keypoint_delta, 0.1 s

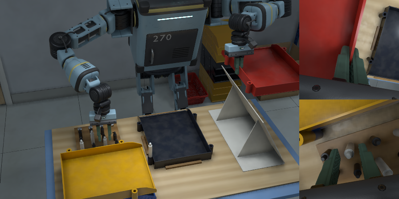R -193 1145 1236, 4 97 -25, -99 0 -15, 32. L 377 903 1388, 6 97 -25, -97 0 -23, 3. Base. Camera 1240, 0 60 80, 100 0 0

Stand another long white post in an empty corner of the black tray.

R500523500501499500501499500 L499499500506500502498499500 B500500500
